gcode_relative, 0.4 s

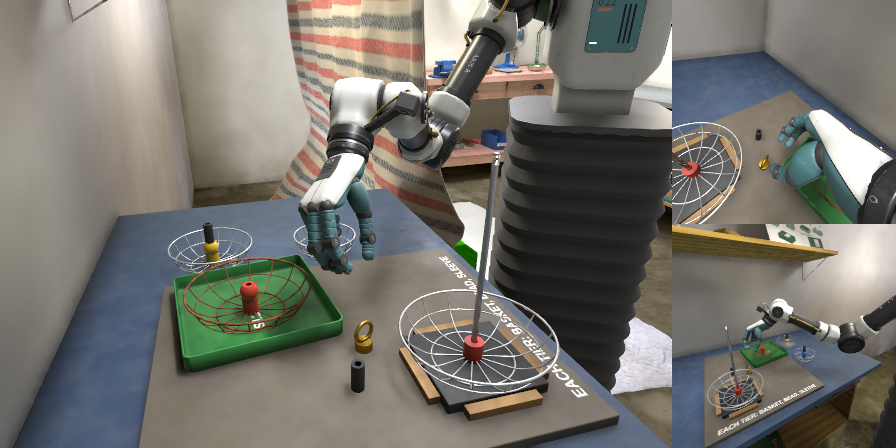R 604 -356 1004, 18 34 -92, 89 -45 0, 34, tips 15 22 124, 24 71 125, 6 71 125, -10 40 66, -21 39 60. Base. Camera 1127 -208 1290, -87 -29 -40, -31 95 -2

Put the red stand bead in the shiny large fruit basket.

G91 G1 X-5.4 Y-92.6 Z-2.8 A0.4 B0.1 C-1.2 S33.9
